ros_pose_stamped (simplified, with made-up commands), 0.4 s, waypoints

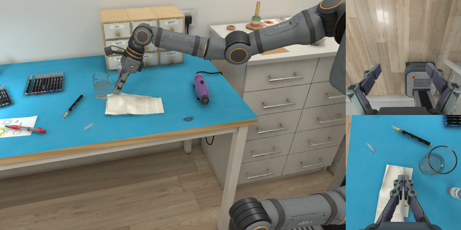R 734 -436 821, 48 0 -88, 0 -100 0, 1. L 532 216 636, 0 0 -100, 0 -100 0, 106. Camera 773 518 1367, -21 -79 -58, -97 25 1
right_pose: {position: {x: 0.7338, y: -0.4363, z: 0.8207}, orientation: {x: 0.969, y: 0.001, z: 0.246, w: 0.002}}
right_gripper: {position: 0.0015}
left_pose: {position: {x: 0.5316, y: 0.2164, z: 0.6358}, orientation: {x: -1.000, y: 0.000, z: 0.001, w: 0.001}}
left_gripper: {position: 0.1060}

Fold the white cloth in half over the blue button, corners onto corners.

right_pose: {position: {x: 0.7382, y: -0.4485, z: 0.8036}, orientation: {x: 0.967, y: -0.040, z: 0.251, w: 0.014}}
right_gripper: {position: 0.0002}
left_pose: {position: {x: 0.5318, y: 0.2164, z: 0.6357}, orientation: {x: -1.000, y: 0.000, z: 0.001, w: 0.001}}
